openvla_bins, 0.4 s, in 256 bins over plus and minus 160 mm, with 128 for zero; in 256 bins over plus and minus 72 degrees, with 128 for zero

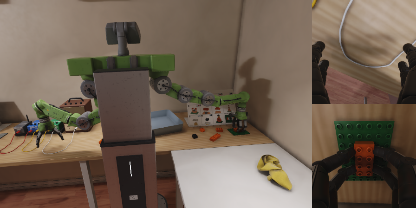R 635 191 1332, 3 94 33, -14 -32 94, 24, tips 18 -19 146, 18 21 145, -18 20 145, -18 -20 146. L -727 255 1194, 4 94 33, 82 -22 54, 126, tips 18 74 147, 18 -74 147, -18 -74 147, -18 74 147. Base. Camera 673, -4 -94 -33

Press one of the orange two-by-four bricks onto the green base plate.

127 127 127 128 128 128 20 128 128 128 128 128 128 128 128 128 128 128 128 128 128 128 128 128 128 255 128 128 128 128 128 128 128 128 128 128 128 128 128 128 128
